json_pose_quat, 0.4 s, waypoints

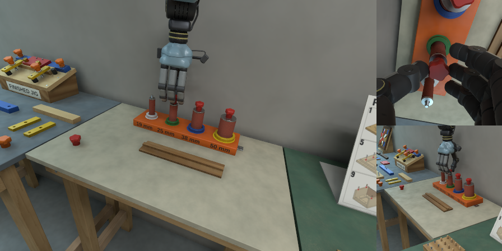R 684 -288 142, 0 -1 -100, -100 5 0, 26, tips 0 -27 176, 30 22 178, 0 22 179, -30 20 177. Camera 49 -370 384, 87 2 -49, 9 -99 12
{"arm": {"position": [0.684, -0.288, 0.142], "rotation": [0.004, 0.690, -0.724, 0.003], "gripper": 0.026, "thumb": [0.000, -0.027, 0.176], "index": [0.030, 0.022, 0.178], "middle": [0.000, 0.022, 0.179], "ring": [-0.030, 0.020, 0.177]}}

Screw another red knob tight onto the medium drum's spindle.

{"arm": {"position": [0.685, -0.287, 0.142], "rotation": [0.000, 0.429, -0.903, 0.003], "gripper": 0.009, "thumb": [0.000, -0.014, 0.172], "index": [0.030, 0.017, 0.176], "middle": [0.000, 0.014, 0.175], "ring": [-0.030, 0.015, 0.176]}}
